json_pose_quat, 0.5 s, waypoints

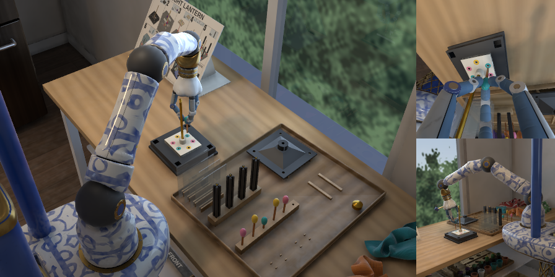R 495 275 119, -18 -16 -97, 71 -71 -1, 11, tips 0 -14 147, 12 7 146, -12 6 147. Base. Camera -173 -707 1135, 45 58 -68, 79 -61 0
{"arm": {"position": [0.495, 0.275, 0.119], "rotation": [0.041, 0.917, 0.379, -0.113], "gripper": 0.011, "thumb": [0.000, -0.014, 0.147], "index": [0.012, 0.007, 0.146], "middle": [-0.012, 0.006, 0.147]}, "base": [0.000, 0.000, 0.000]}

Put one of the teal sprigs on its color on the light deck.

{"arm": {"position": [0.495, 0.275, 0.106], "gripper": 0.000, "thumb": [0.000, -0.004, 0.143], "index": [0.002, 0.001, 0.141], "middle": [-0.002, -0.001, 0.141]}}
